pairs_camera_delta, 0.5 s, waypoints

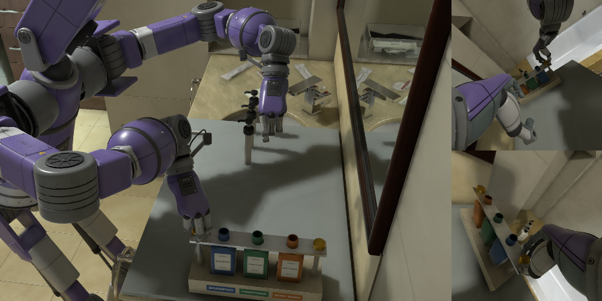R -61 172 1008, 0 80 60, 39 55 -74, 19, tips 14 29 124, 24 63 125, 6 63 125, -11 43 56. L 98 -40 1123, 0 79 61, 9 -61 79, 32, tips 16 -15 109, 16 -79 109, 6 -44 74, -10 -40 66. Base. Camera 921, 0 -80 -60

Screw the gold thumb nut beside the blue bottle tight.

R: position x=+0 y=-2 z=-2 rotation rx=-0.1 ry=-1.9 rz=-1.4 grip=-13 thumb thumb_x=+1 thumb_y=+0 thumb_z=+0 index index_x=+0 index_y=+0 index_z=+0 middle middle_x=+0 middle_y=+0 middle_z=+0 ring ring_x=+0 ring_y=+0 ring_z=+0 | L: position x=-1 y=+0 z=-1 grip=+1 thumb thumb_x=+0 thumb_y=+0 thumb_z=+0 index index_x=+0 index_y=+0 index_z=+0 middle middle_x=+0 middle_y=+0 middle_z=+0 ring ring_x=+0 ring_y=+0 ring_z=-1 | base forward=+0 left=+0 turn_left=+0.0
